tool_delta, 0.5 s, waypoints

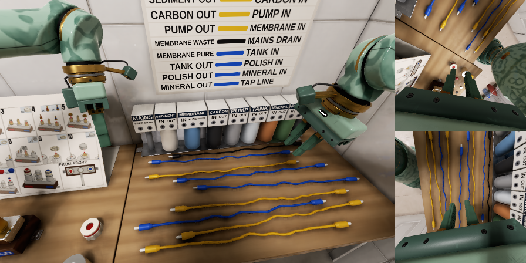R 232 281 292, -25 96 13, -30 -21 93, 22. L -205 248 281, 6 95 -32, 50 -30 -81, 22. Base. Head -5 39. Camera 490, 0 63 78, 100 0 0

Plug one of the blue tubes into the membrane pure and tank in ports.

R350569587517444522500 L600411585551489535500 B500500500 E499501
